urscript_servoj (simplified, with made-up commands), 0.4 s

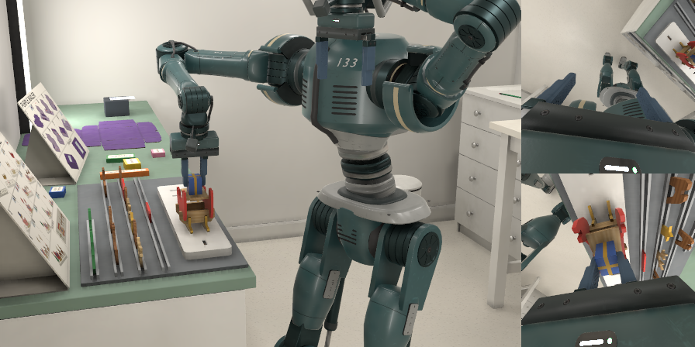R joints 98 59 -108 130 -94 90 5, 323 -251 143, -7 -18 -98, 91 -40 1, 31. L joints 136 49 -82 125 -39 105 -95, 237 166 431, 0 0 -100, 0 -100 0, 110. Torso joints 475. Base. Camera 1205 1122 620, -60 -75 -27, -78 62 -1
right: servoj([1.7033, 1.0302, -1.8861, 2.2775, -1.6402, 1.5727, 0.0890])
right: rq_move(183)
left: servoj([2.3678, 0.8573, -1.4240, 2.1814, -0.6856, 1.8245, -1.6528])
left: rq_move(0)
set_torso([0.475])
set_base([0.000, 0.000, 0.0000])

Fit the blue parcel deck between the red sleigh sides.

right: servoj([1.6781, 1.0252, -1.8984, 2.2705, -1.6701, 1.5541, 0.0925])
right: rq_move(255)
